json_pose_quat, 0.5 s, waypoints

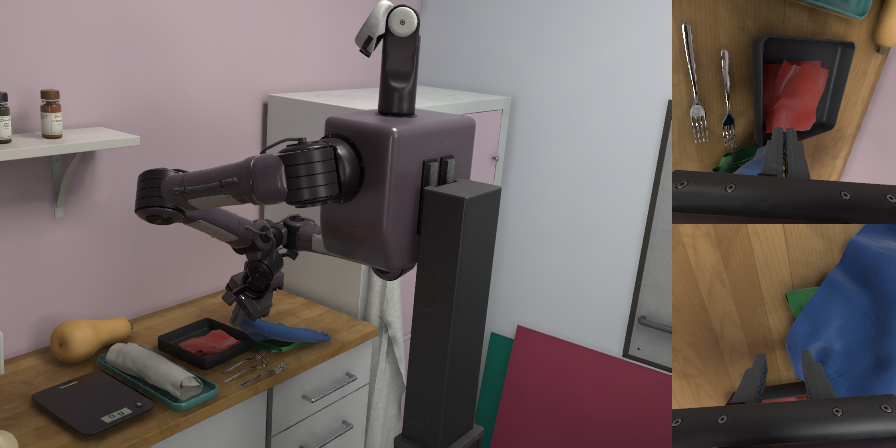R 524 -126 952, 9 0 -100, -99 10 -9, 36. L 458 21 984, 53 -10 -84, 84 2 53, 2. Base. Camera -739 1156 1708, 60 -75 -27, -77 -64 6
{"right": {"position": [0.524, -0.126, 0.952], "rotation": [0.034, -0.671, 0.740, -0.032], "gripper": 0.036}, "left": {"position": [0.458, 0.021, 0.984], "rotation": [0.234, 0.680, 0.676, 0.160], "gripper": 0.002}, "base": [0.000, 0.000, 0.000]}

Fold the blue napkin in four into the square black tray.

{"right": {"position": [0.528, -0.118, 0.947], "rotation": [0.027, -0.704, 0.709, -0.024]}, "left": {"gripper": 0.003}}
